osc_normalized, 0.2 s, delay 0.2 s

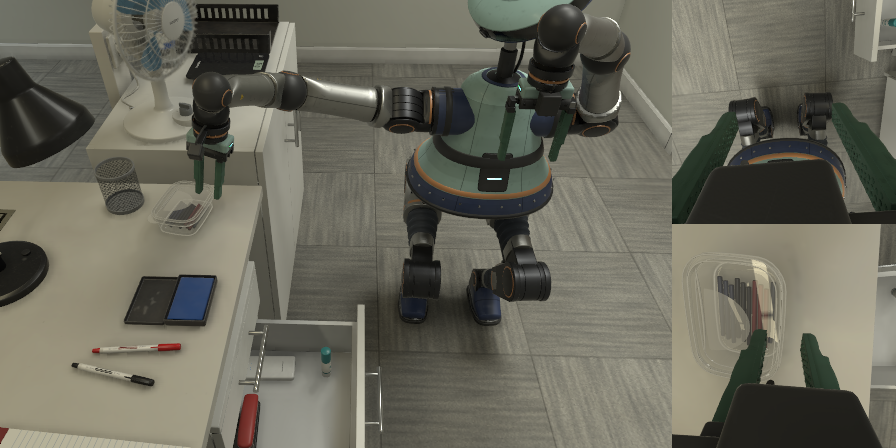R 369 -641 831, -2 -19 -98, 21 96 -19, 29. L 409 -33 960, 0 0 -100, 0 -100 0, 80. Camera 1248 -343 1514, -75 -3 -66, -4 100 -1

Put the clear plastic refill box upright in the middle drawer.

[0.000, -0.017, -0.051, 0.000, 0.000, 0.000, 0.28, 0.000, 0.000, 0.000, 0.000, 0.000, 0.000, -1.00]
